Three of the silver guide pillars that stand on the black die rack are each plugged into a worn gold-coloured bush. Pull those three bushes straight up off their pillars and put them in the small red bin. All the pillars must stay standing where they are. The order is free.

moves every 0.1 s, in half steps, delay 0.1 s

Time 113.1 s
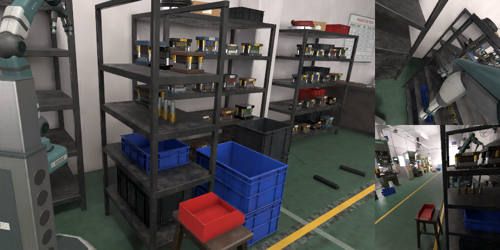C516 R346491595500600500517500599096t515488623i521606624m504606625e336508510

hold
Rm500498500
Ri498500500m500481499
Ri496500500m500456485
Ri495500500m501444462
Ri496500500m502457456
Rm502480467
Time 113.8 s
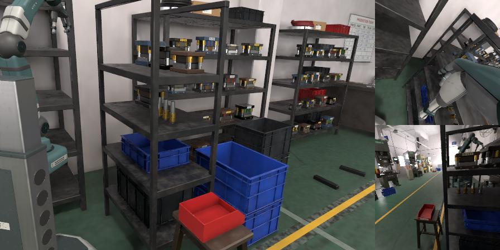C516 R346491595500600500517500599077t515488623i517605624m505554602e336508510

hold
Rm501498493
Rm500500495
R500506500m500500496
R500518500e500518500
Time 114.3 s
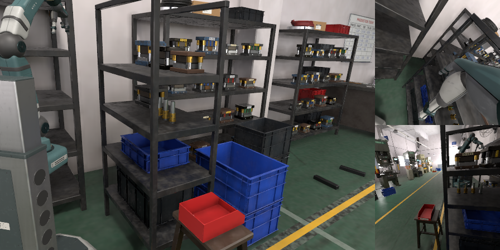C516 R346491595500600500517500599072t515488623i516605624m506544575e336508510

R500534500e500536500
R500550500e499548498
R500500500e503508510
Re501480502
hold
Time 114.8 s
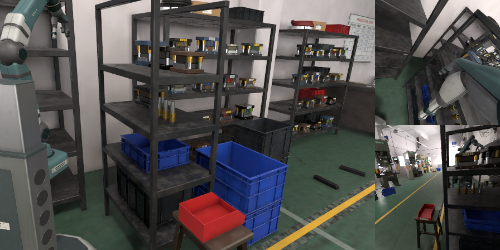C516 R346495595500600500517500599072t515488623i516605624m506544574e336514510

hold
hold
R503500503
R509498510495498497500
R520498520491496496500
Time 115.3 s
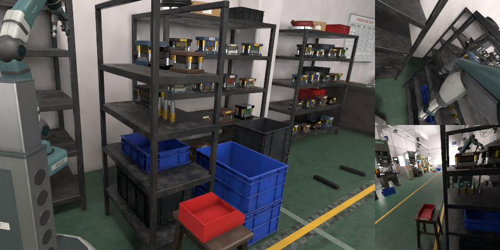C516 R346495595500600500517500599072t515488623i516605624m506544574e336511509

R535500536485494492500
R551502544482492488500
R567510550484488486500
R579522547489486482500
R576528536495488483500
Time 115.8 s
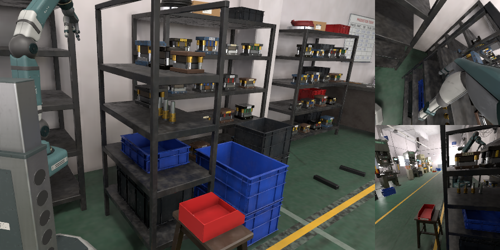C516 R358496605510599487510512599072t515488623i516605624m506544574e338509526

R564530522500490484500
R547524514501492487500
R531518508502494491500
R518508504
hold
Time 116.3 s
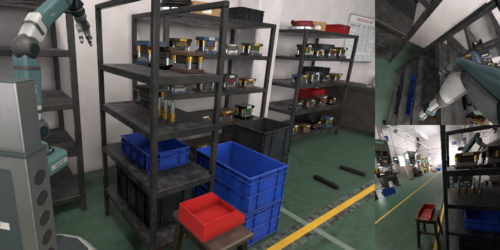C516 R371502610521597488504512599072t515488623i516605624m506544574e339509528

R502500499
R502500499500500500500
R502500499
R500506500e500508500
R500520500e499520498
R500532500e500534500
R500544500e499542496
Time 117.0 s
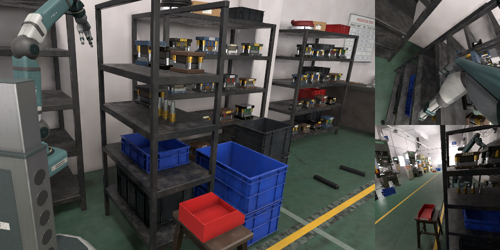C516 R372504610522597488504511599072t515488623i516605624m506544574e339511528

R500554500e495544491
R500552500e498544492
R500548500e499544496
R500544500e500544500
R500544500e500544500
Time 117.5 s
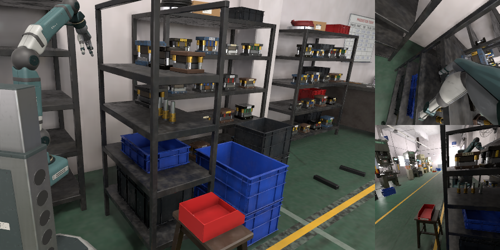C516 R372516610522597488504511599072t515488623i516605624m506544574e338522526

R500542500e500544500
R500542500e500544500
R500540500e501544502
R500542500e500544500
R500542500e500544500
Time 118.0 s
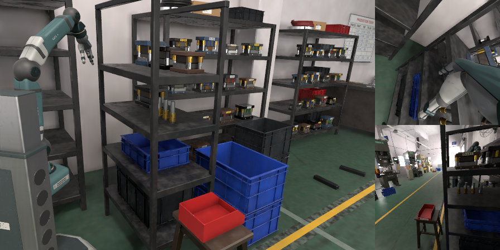C516 R372527610522597488504511599072t515488623i516605624m506544574e338533526

R500544500e500544500
R500540500e501544502
R500534500e504542507
R502520499e505534511
hold
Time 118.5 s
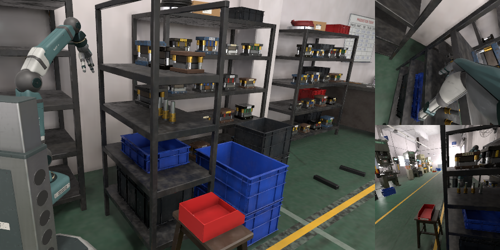C516 R372538610522597488504511599072t515488623i516605624m506544574e339544527

hold
hold
R500502500
hold
R504504501501500498500t500509501i500486501
R513512503503498495500t500512501i500483501
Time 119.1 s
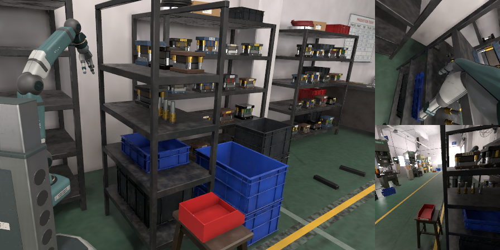C516 R372539610522597488504511599072t515488623i516605624m506544574e339546528

R529522507504496491500t500514501i500485501
R544534511504492484500t500512500i500487500
R562546514507490480500t500513500i500494500
R579558518509488471500t500513500i500495500
R593568521509486464500t500505500i500495500
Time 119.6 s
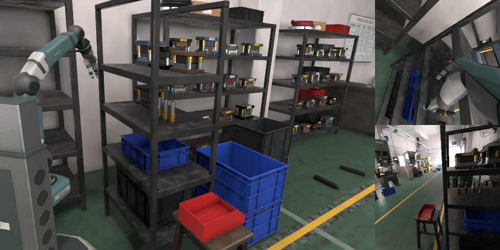C516 R381545612532594493500508600042t515506624i516583625m506544574e337546523

R601574523510484460500t500504500
R605576521509486456500t500498500i499500500
R609578520508486452500t500505500i500495500m500500499
R610576518507488450500t500501500i500499500m500499500
R612572516509490448500t500506500i500493500m500500499
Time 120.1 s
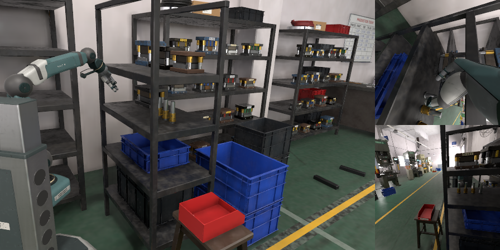C516 R407563619562578505490502599034t515512624i515580625m506544574e333547518

R614568515510494445500t500501500i500501500m500500501
R610560516510496445500
R602550516509498448500
R586540518508500454500
R569528519507500463500
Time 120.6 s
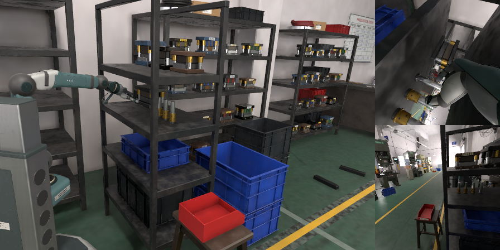C516 R435578624589543513485501599030t515516624i515578625m506543575e335546523

R548518518505500472500
R530510513503500481500
hold
hold
R500500500
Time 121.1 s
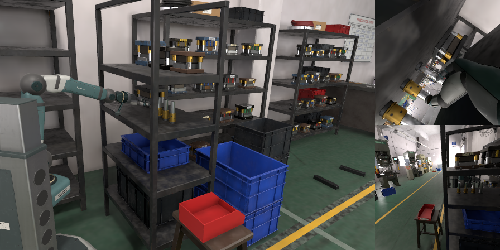C516 R446582627597522514485500599030t515516624i515578625m506544575e341546529

hold
R504502501t500497500i500503500
R510506499500502500500
R520514499501504502500t500497500
R529520500499504502500
R535522501499504502500
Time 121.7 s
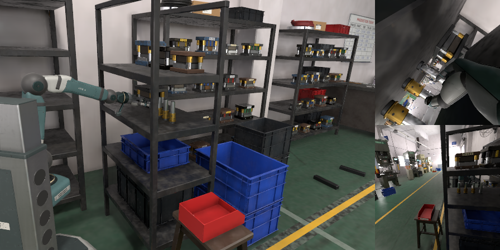C516 R448583627597522513487500599034t515513624i515581625m506544575e343546531

R537522500501506502500
R539520500501506502500
R540518502
R536516503500504500500
R530512502
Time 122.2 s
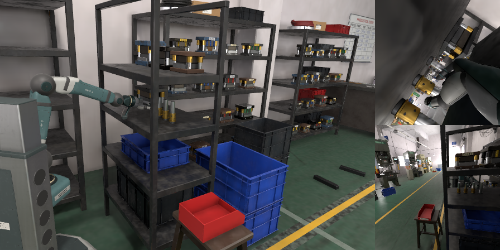C516 R458588627597524509491500600034t515513624i515581625m506544575e349547536

R521508501500502500500
hold
hold
hold
Rt500506500i500495500
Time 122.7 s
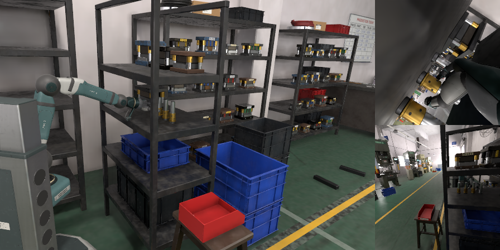C516 R462590628597524507493500600034t515513624i515581625m506544575e352548539

hold
Ri500495500
Rt500504500i500495500
Rt500504500i500495500
Rt500504500i500501500
Rt500504500i500501500
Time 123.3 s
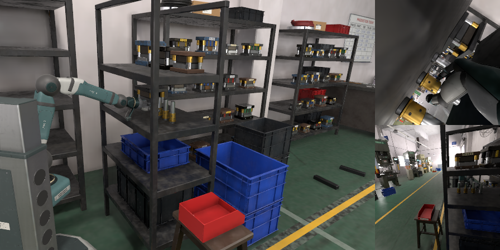C516 R462590628597524507493500600024t515520625i515575626m506544575e352548539

Rt500504500
Rt500504500
Rt500504500
Rt500504500
Rt500504500
Rt500504500
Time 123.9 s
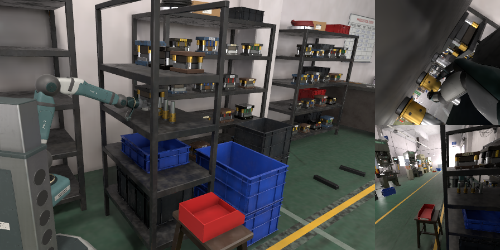C516 R462590628597524507493500600018t515527625i515576626m506544575e352548539

Rt500504500
Rt500502499i500496499
Rt500512496i501486497m500500497
Rt502521493i503477495
Rt502525491i503475493m500500497
R500498500m500500497
R500492500498500501500m500500497
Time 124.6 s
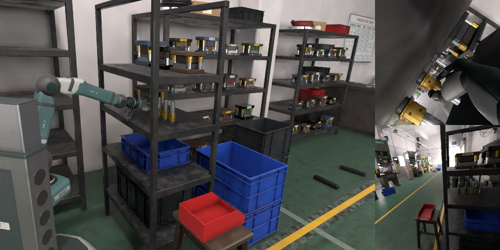C516 R462590628597524507493500600013t516530624i516573625m506544572e352548539

R501486502i503476493m500500497
R500482500498500499500m500500497
R500482500
R499482498m500500497
R498480501
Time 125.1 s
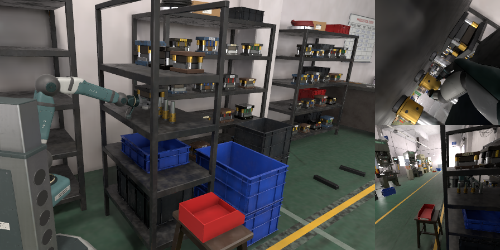C516 R463588628597524507492502600013t517531624i516573625m506544567e352548538

R498480499m500500497
R498482501
R500484500
R500484500m500501498
R499482498
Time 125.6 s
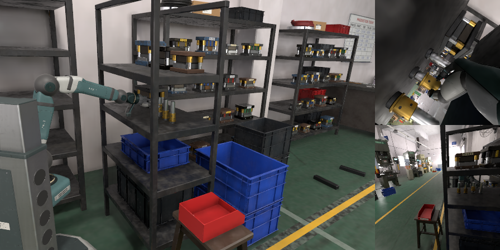C516 R463584628597524507492502600013t517531624i516573625m506544564e351548538

R498482499
R498484501
R500484500
R500484500
R499484498
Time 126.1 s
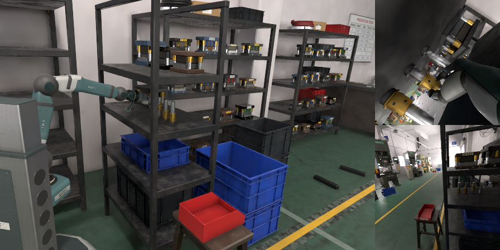C516 R463580628597524507492502600013t517531624i516573625m506545562e350548537

R498484501
R498484501
R498484501
R499486498
R499490498
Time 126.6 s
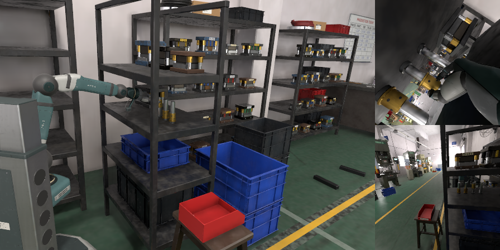C516 R463577628597524507492502600013t517531624i516573625m506545562e350548537

hold
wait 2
Rt499521493i502479495
R500498500499500498500t498515496i501484497
R500502500501500496500t498511497i501488498
R498506501502498491500t498508498i501491499
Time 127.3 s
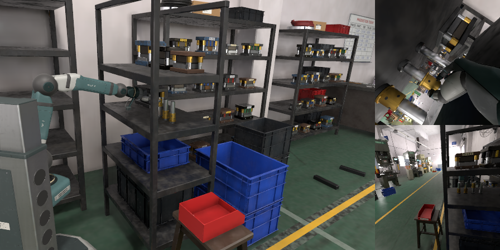C516 R463576628597523507492502600013t517531624i516573625m506545562e350548537

R498510499503498487500t498506498i501493499
R500514500503498487500t498504499i500494499
R502514499503500487500t499503499i500495499m500500501
R500514500502500491500i500496499m500500503
R500510500501500496500t502503500i501497500
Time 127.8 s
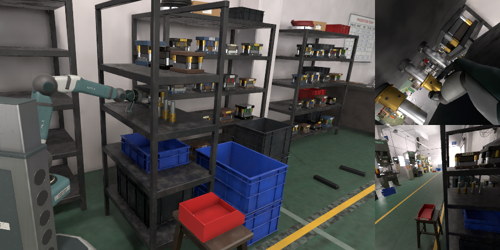C516 R462577628599513508491500600015t513529624i515573625m506545563e350547537

R501508502499500498500i500498500m500499503
Rm500499503
hold
R502502499t503507498i501497499m500500503
Rt504515496i502489498m500500501
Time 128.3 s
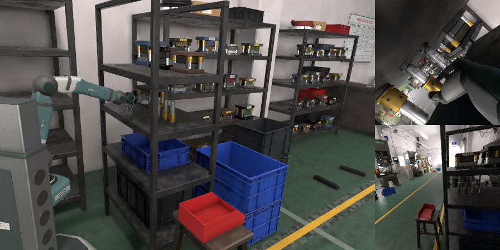C516 R462578628599511509491500600015t513528625i515573625m506544567e350548537

R500500500t505523492i503480495m500500499
R501496502t505526490i503476493m500500497
R501492502498500501500i503476493
R500488500496500499500t504525491m500500497
R500484500
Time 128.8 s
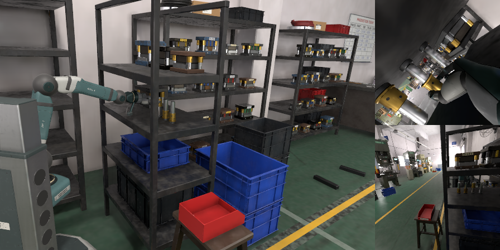C516 R463578628599511509491501600012t515531624i516573625m506544566e350548537

R500480500m500501498
R499480498
R498480499
R498482499
R498482501
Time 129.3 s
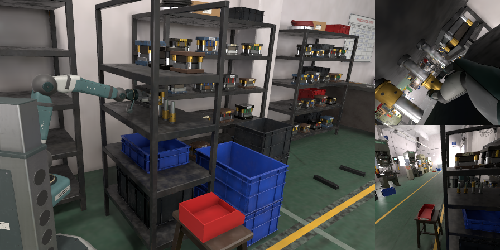C516 R463574628599511509491502600013t518531624i517573625m506545564e349547536

R500484500
R500484500
R500484500
R499482498
R498482499
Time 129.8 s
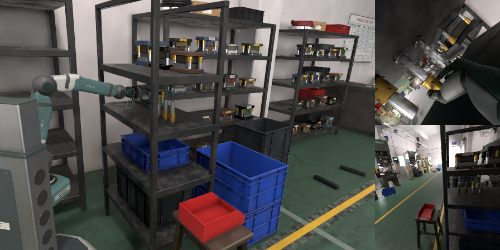C516 R463571628599511509491502600013t518531624i517573625m506545564e349547536

R498484499t500524491i502475493m500500499
R498484501
R500484500
R500484500
R500484500
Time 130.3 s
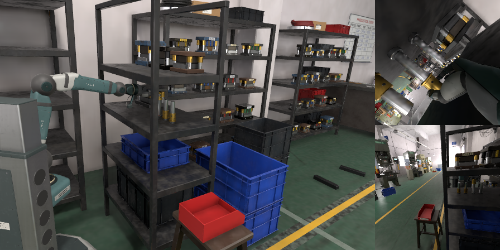C516 R463567628599511509491502600013t518531624i517573625m506545563e349547536

R500484500
R498484499
R498484499
hold
hold
